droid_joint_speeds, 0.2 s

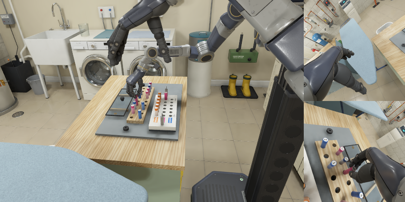R joints 37 40 -62 72 48 -58 -23, 575 -140 93, 0 0 -100, 77 63 0, 8, tips 15 36 124, 24 58 126, 6 60 125, -10 40 61, -21 39 55. L joints 81 90 -48 106 87 -96 23, 420 362 471, 0 0 -100, -100 0 0, 96, tips 15 12 123, 21 -106 124, 4 -106 125, -13 -107 122, -28 -104 102. Torso joints 684. Base. Camera 321 816 627, 15 -85 -50, -99 -15 -5

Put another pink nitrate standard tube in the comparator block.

[0.05, 0.27, 0.07, 0.33, 0.25, -0.47, 0.01, 1.00, 0.000, 0.000, 0.000, 0.000, 0.000, 0.000, 0.000, 0.000, 0.000, 0.000, 0.002, -0.008, 0.000, 0.003, -0.005, 0.00, 0.00, 0.00, 0.00, 0.00, 0.00, 0.00, 0.00, 0.000, 0.000, 0.000, 0.000, 0.000, 0.000, 0.000, 0.000, 0.000, 0.000, 0.000, 0.000, 0.000, 0.000, 0.000, 0.000, 0.000, 0.000, 0.00]
